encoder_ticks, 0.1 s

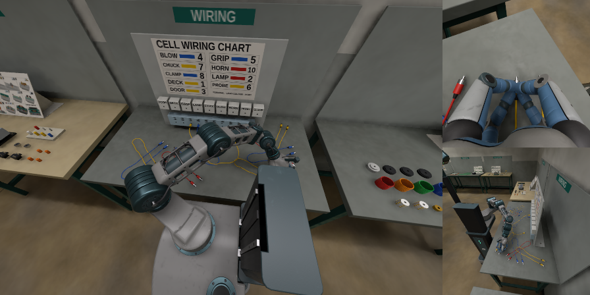R joints 27 111 67 55 41 32 171, -342 -308 29, -55 25 -80, 80 41 -43, 7, tips 0 -11 152, 6 0 151, 0 15 155, -15 0 154. Torso joints 591. Base. Head -83 52. Camera -50 89 737, 7 -62 -78, -99 -12 0
2355,3314,2813,2678,2513,2417,3997,7,0,-11,152,6,0,151,0,15,155,-15,0,154,591,0,0,2048,1103,2636

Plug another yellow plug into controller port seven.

2356,3315,2813,2679,2511,2418,3996,0,0,-12,152,7,0,150,0,6,149,-6,0,149,591,0,0,2048,1103,2636
